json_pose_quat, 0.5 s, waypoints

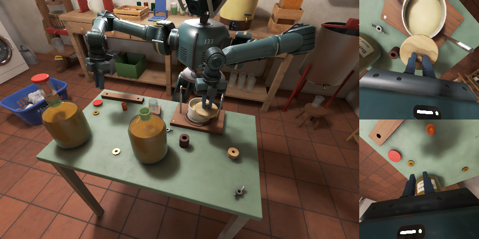R 463 -364 926, 24 -5 -97, 20 98 0, 20. L 403 150 925, 1 0 -100, -46 89 0, 17. Base. Camera 995 253 1400, -68 -26 -69, -37 93 2
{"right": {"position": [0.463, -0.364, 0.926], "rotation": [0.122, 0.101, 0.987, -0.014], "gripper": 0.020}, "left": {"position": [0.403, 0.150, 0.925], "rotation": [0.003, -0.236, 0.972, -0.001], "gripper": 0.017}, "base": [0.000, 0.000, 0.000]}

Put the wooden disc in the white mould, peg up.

{"right": {"rotation": [0.123, 0.106, 0.987, -0.015]}, "left": {"position": [0.333, 0.106, 0.914], "rotation": [-0.002, -0.241, 0.971, 0.003], "gripper": 0.000}, "base": [-0.001, 0.000, 0.000]}
